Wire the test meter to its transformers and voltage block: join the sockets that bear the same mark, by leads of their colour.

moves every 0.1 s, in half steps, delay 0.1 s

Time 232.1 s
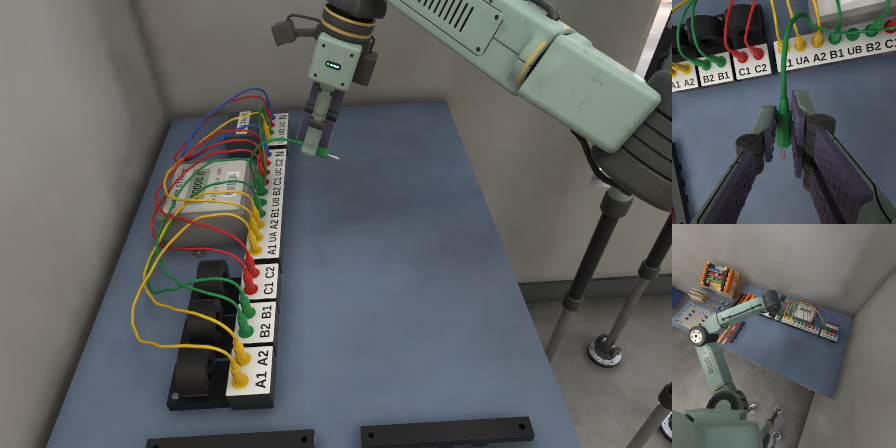C543 R484594396464593489510516598012e569565341

R382432505496482533500e446498557
R382434505491482532500e447496565
R390452516489482533500e444506568
R406480536487480533500e448512567
R443524551485482534500
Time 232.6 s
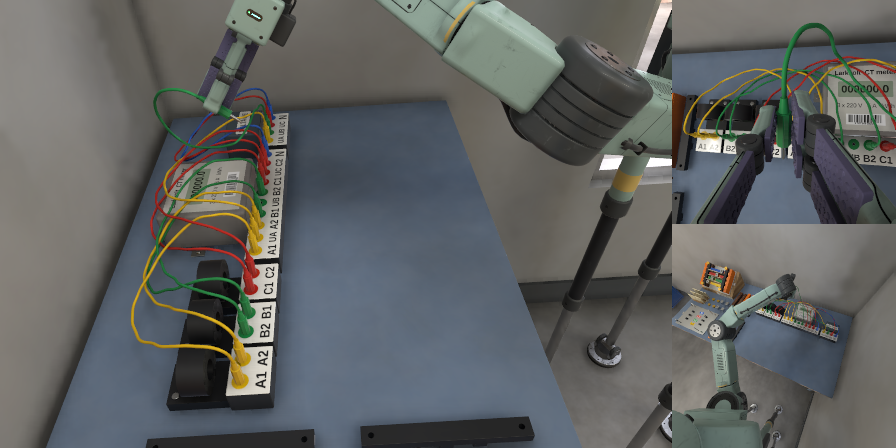C543 R455578399443579476489521597012e554563358

R491566564484484536500
R531594566487492538500
R546600565492500540500
R546596559497508543500
R539592551502518546500
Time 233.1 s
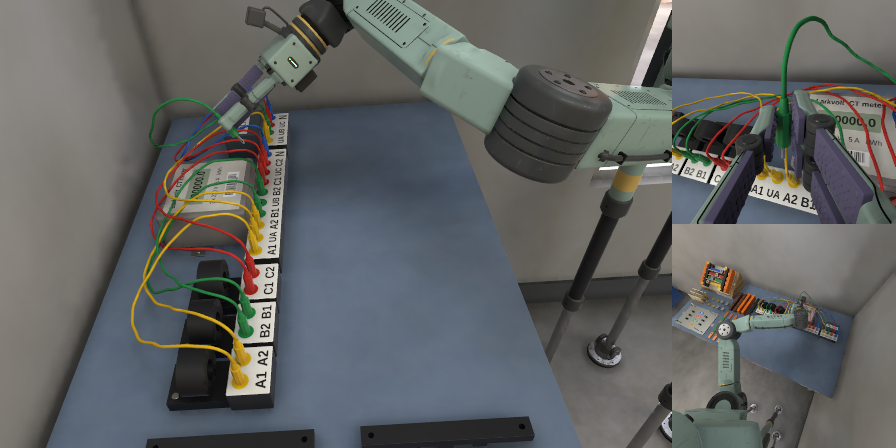C543 R457598416422551463472524593012e549571360

R529590539509524548500
R515584522514528546500
R507578508516532543500e526574444
R500570500516532539500
R499558496513524527500
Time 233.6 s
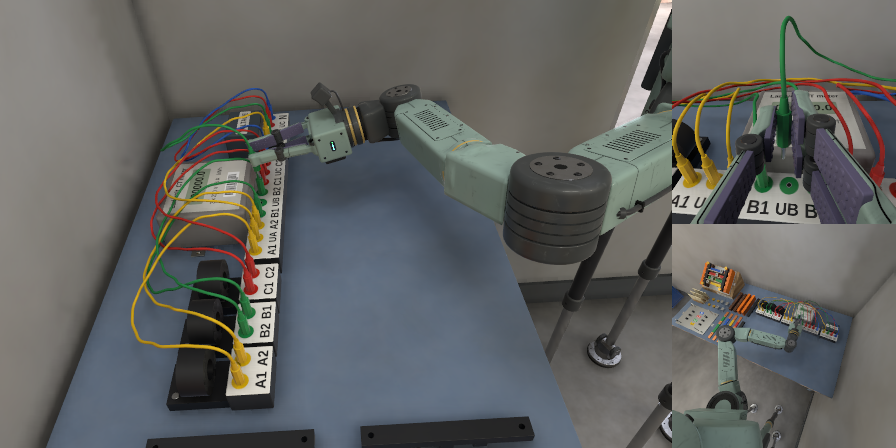C543 R462621423402516488489506599012e552589349

R499552498
R499534498501502504500
hold
hold
hold
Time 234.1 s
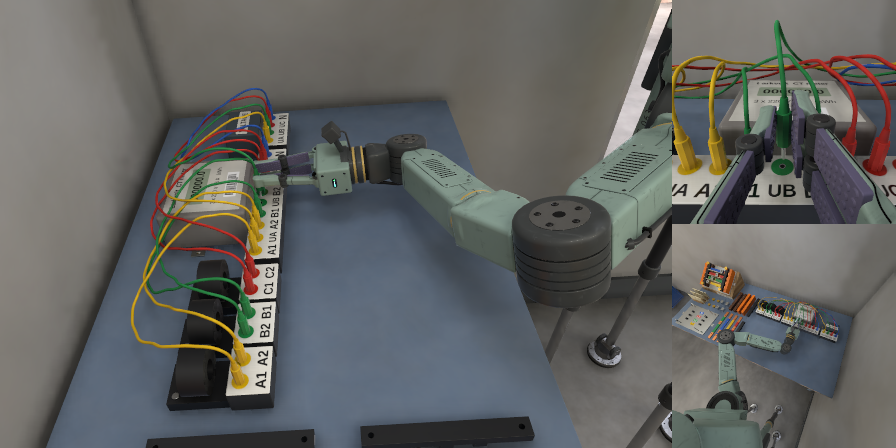C543 R462630422400507496496500600012e555600344

hold
hold
hold
hold
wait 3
R497506499501500502500
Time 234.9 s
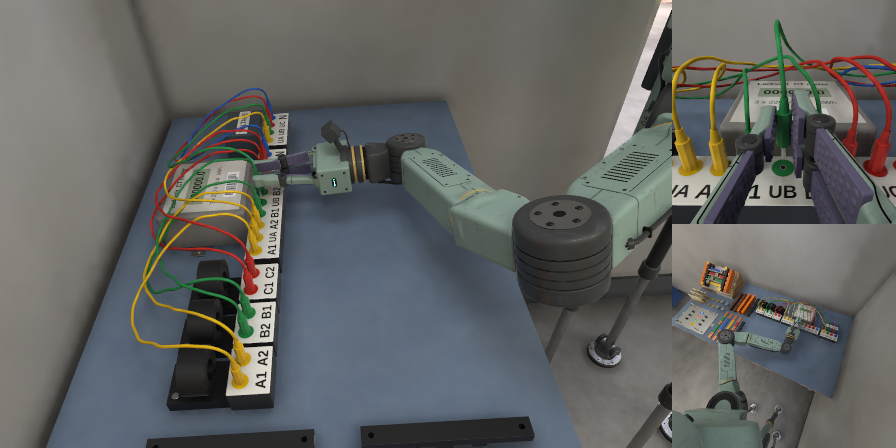C543 R462630422400507496496500600012e555600344

R496514499503500501500
R497520499
R500522500
R500524500
R500526500
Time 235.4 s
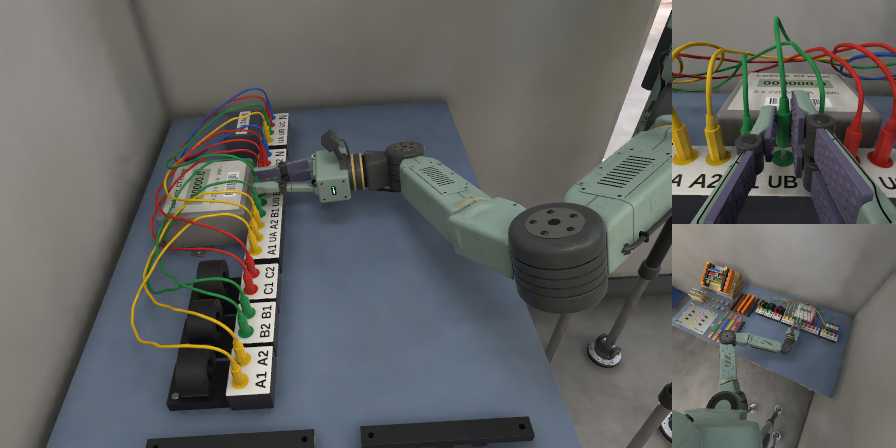C543 R461634422400507496496499600012e555603344

R500530500
R500532500
R498538501
R498536501
R498526501
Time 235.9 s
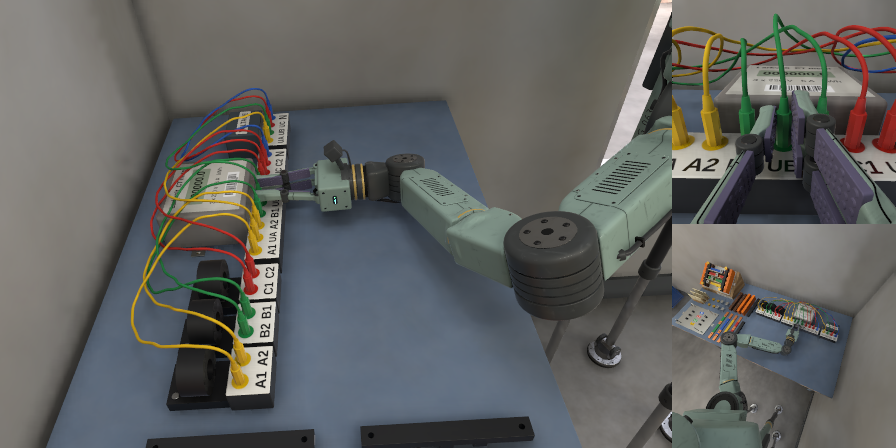C543 R462638422400503496496499600012e555607345

R498512501
R500502500
R500496500
R500494500
hold
